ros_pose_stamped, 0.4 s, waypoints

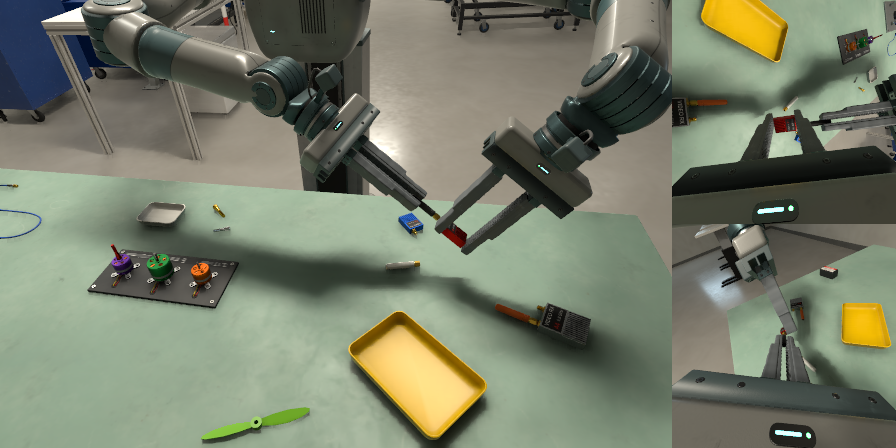R 635 350 115, 16 82 -55, 86 -39 -34, 8. L 665 418 81, 7 -56 -83, -16 -82 54, 39. Camera 1137 385 481, -73 -23 -64, -26 96 -5
right_pose: {position: {x: 0.6347, y: 0.3498, z: 0.1146}, orientation: {x: -0.779, y: -0.409, z: -0.296, w: 0.372}}
right_gripper: {position: 0.0082}
left_pose: {position: {x: 0.6654, y: 0.4181, z: 0.0811}, orientation: {x: 0.953, y: -0.067, z: 0.055, w: 0.289}}
left_gripper: {position: 0.0387}

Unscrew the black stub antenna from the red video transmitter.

right_pose: {position: {x: 0.6325, y: 0.3417, z: 0.1199}, orientation: {x: -0.779, y: -0.408, z: -0.297, w: 0.373}}
right_gripper: {position: 0.0000}
left_pose: {position: {x: 0.6653, y: 0.4181, z: 0.0812}, orientation: {x: 0.953, y: -0.067, z: 0.055, w: 0.289}}
left_gripper: {position: 0.0290}
